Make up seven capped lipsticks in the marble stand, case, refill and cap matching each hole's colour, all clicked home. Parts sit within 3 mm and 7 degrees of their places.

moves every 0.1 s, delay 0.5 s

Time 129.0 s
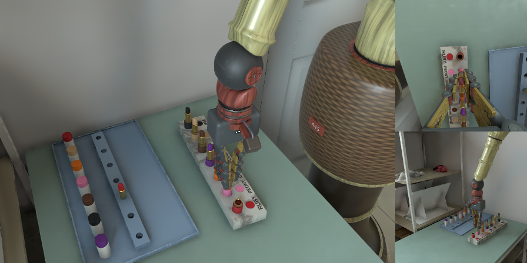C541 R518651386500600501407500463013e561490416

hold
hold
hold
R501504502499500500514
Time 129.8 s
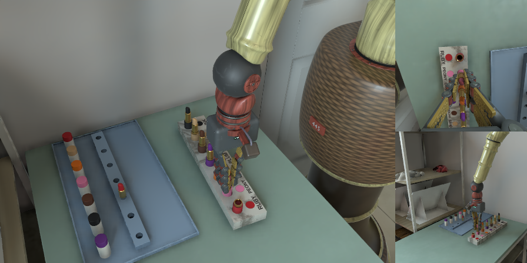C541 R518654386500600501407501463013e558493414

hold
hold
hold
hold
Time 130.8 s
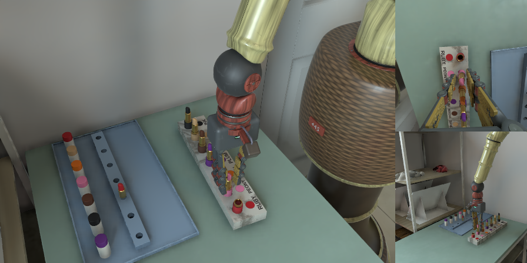C541 R518654386500600500407500463027e558492414

R484483500
R470494500
R457498500
R449500501
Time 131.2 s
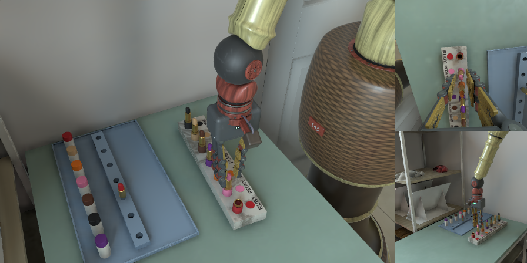C541 R518646386500600500407500463027e563487417

R447502501
R447504500
R447505500
R447506500
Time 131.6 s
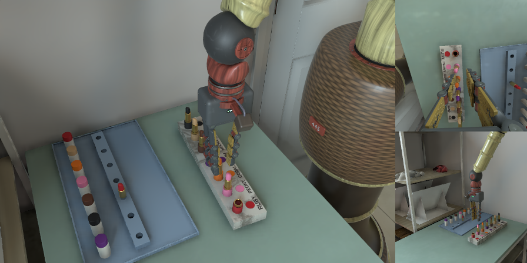C541 R512638386500600500407500463027e563485420

R448508500
R452511501
R459514501
R472513501
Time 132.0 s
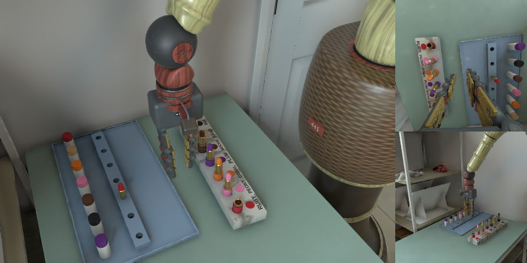C541 R489639385501600500407501463027e551493420

R485512501
R495506500
hold
hold
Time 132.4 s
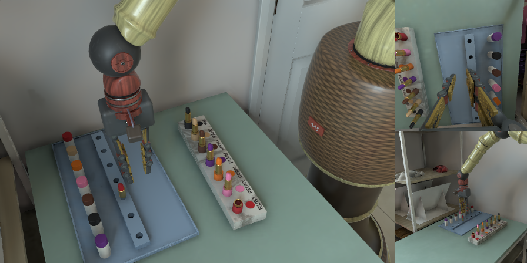C541 R467644384501600501407502463027e538506419

hold
R501506501
R501513502
R502519502
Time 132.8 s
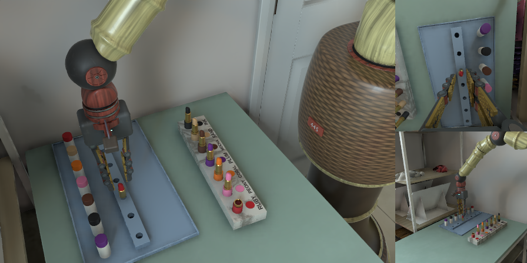C541 R458649384501600500407501463027e533513418

R501519501500500501472
R501517501
R501513501
R501505501
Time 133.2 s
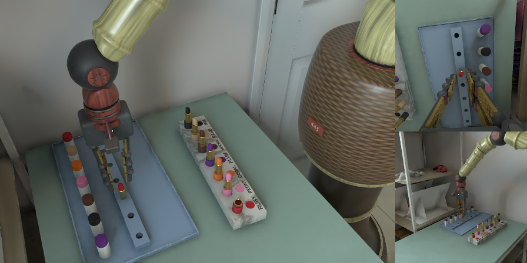C541 R458650384500600500407500463027e532514418

hold
R501498502
hold
hold
